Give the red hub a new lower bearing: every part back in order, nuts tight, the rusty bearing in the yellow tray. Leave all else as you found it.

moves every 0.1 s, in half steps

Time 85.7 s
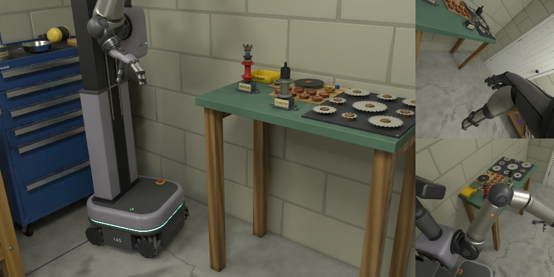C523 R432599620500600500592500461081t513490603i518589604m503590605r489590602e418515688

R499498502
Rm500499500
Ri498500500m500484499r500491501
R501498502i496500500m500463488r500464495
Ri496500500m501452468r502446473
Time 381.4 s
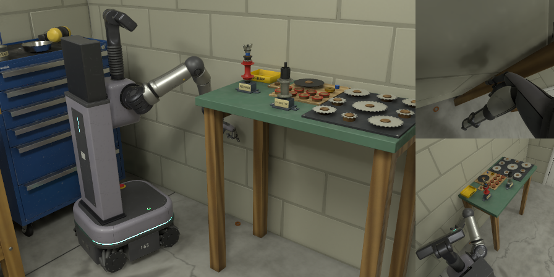C523 R521724779501600507599500486060t512489603i513587604m505537563r492534556e481618740

R499554502e500556500
R499554502e500556500
R500554500e500554500
R498550499e500552500
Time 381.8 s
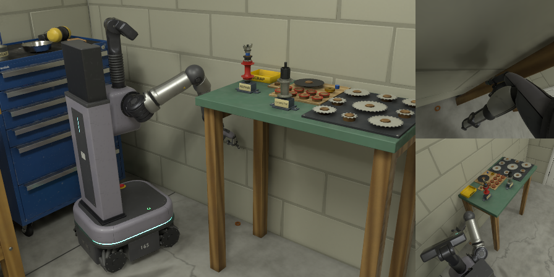C523 R521734779501600507599500486060t512489603i513587604m505537563r492534556e481628740

R498544499e499546498
R498536499e497542497
R498528499e495534496
R500520500e497524497
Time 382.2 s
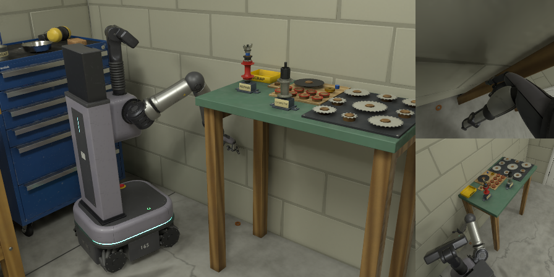C523 R520741779501600507599500486060t512489603i513587604m505537563r492534556e481635740

R499512502
hold
hold
hold
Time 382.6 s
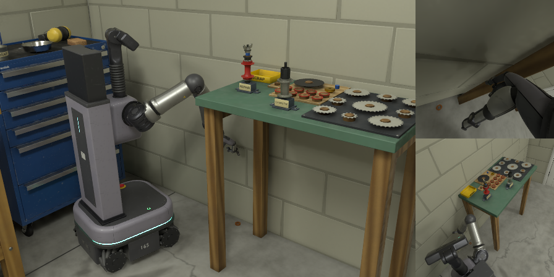C523 R521742779501600507599500486060t512489603i513587604m505537563r492534556e480637740

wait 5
R498502499
R498506499e500508500
R498516499e501516498
R500524500e501526498
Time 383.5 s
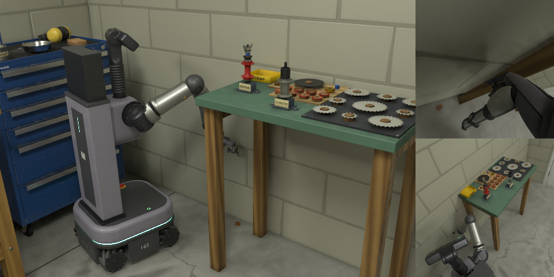C523 R520744779501600507599500486060t512489603i513587604m505537563r492534556e481638740

R500534500e500536500
R500542500e500544500
R498552499e501552502
R498560501e503558503
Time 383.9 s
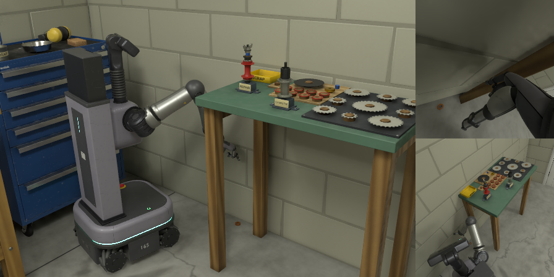C523 R521751779501600507599500486060t512489603i513587604m505537563r492534556e481645740

R498560501e503560503
R499554502e502556501
R500550500e500552500
R500548500e500550500
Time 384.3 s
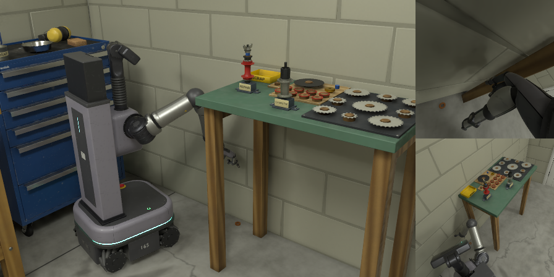C523 R520760779501600507599500486060t512489603i513587604m505537563r492534556e481654740

R500548500e498548499
R498552499e500554500
R498550499e500554500
R498552499e500554500
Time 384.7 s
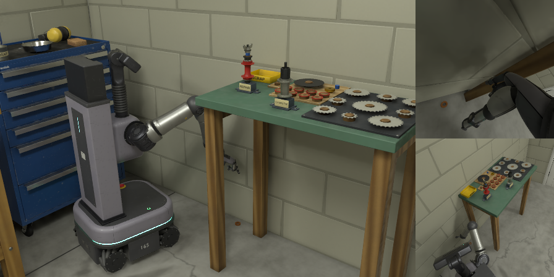C523 R521768779501600507599500486060t512489603i513587604m505537563r492534556e481663740

R499550502e500552500
R500550500e500552500
R500548500e500550500
R500548500e500550500
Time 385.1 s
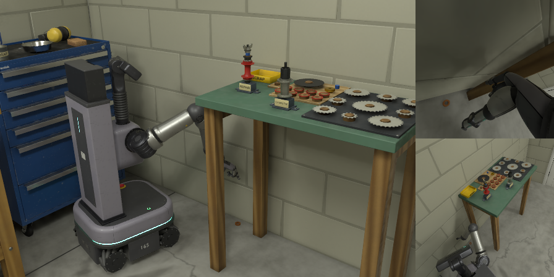C523 R520777779501600507599500486060t512489603i513587604m505537563r492534556e481672740

R500548500e500550500
R499548502e500550500
R498548501e500550500
R498548499e500550500
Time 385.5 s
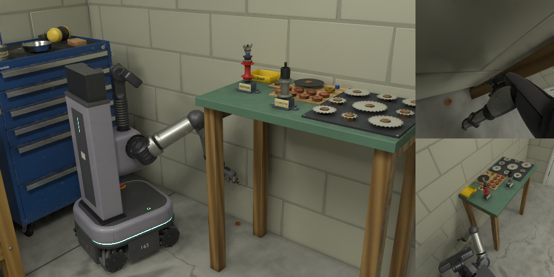C523 R521786779501600507599500486060t512489603i513587604m505537563r492534556e481680740

R498548499e500550500
R500548500e500550500
R500550500e500552500
R500552500e500554500
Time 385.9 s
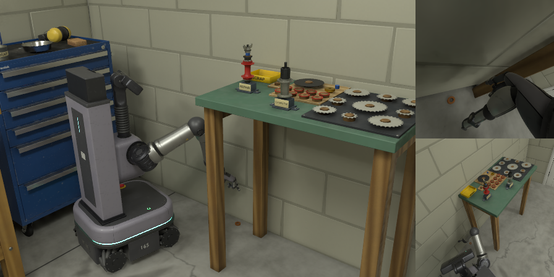C523 R520795779501600507599500486060t512489603i513587604m505537563r492534556e481689740

R500554500e500556500
R500552500e500554500
R500552500e500552500
R500550500e500552500
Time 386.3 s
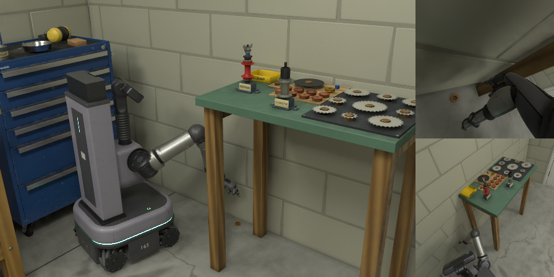C523 R521803779501600507599500486060t512489603i513587604m505537563r492534556e481698740

R498550499e500552500
R498550499e500552500
R499548502e500550500
R499548502e500550500
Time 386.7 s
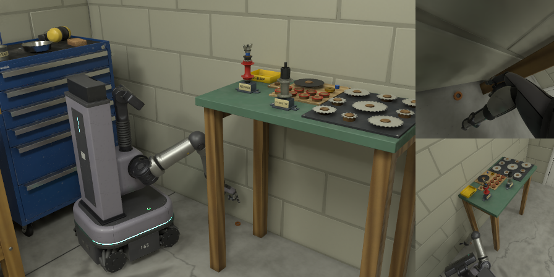C523 R520813779501600507599500486060t512489603i513587604m505537563r492534556e481707740

R500548500e500550500
R500546500e498550499
R500542500e497546497
R500536500e495540496
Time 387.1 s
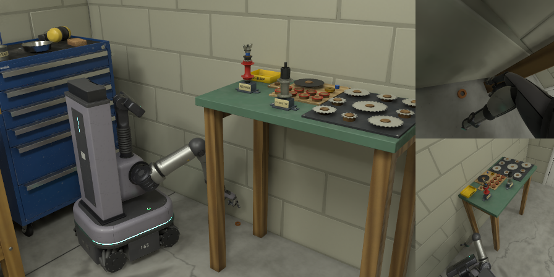C523 R520821779501600507599500486060t512489603i513587604m505537563r492534556e481715740

R500526500e497530497
R500516500e499520498
hold
hold
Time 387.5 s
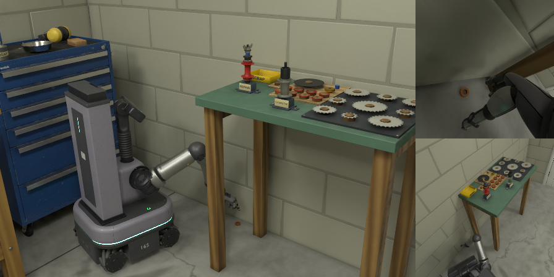C523 R520825779501600507599500486060t512489603i513587604m505537563r492534556e480719739

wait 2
Rt500506501i500497501
Rt501510499i500491497
Rt500514494i500488492
Rt500513488i500489489
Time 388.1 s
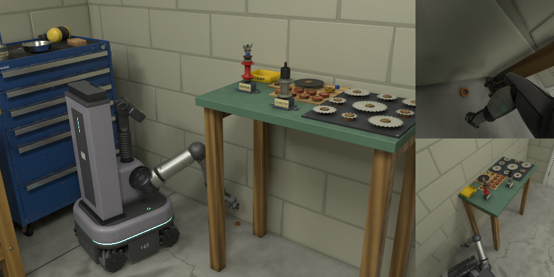C523 R520825779501600507599500486045t513499603i513577603m505537563r492534556e480719739

Rt500511488i500491488
Rt500509497i500494499m500500499r500500499
Rt500499499i500500498m500500499r499500500
Rt500503498i500498499r499500500
